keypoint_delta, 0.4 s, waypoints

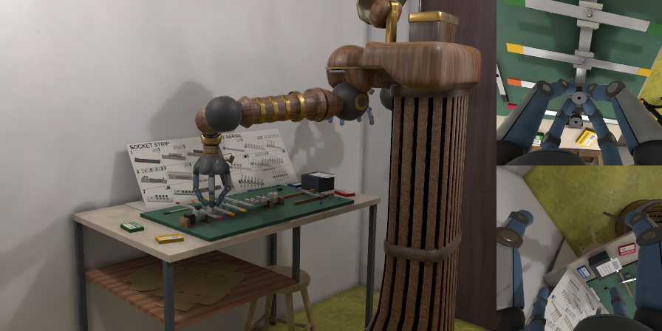R 516 255 2757, 0 100 0, -54 0 -84, 195, tips 0 -110 179, 109 0 179, 0 109 179, -109 0 179. L -136 482 1987, 0 100 0, 100 0 7, 24, tips 0 21 180, 22 1 180, 0 -22 180, -22 0 180. Base. Camera 573, 0 17 98, 100 0 0

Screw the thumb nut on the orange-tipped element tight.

R500500500499500501499500500 L499501501479500481523500516t500486491i481499488m499520487r520500487 B500500500
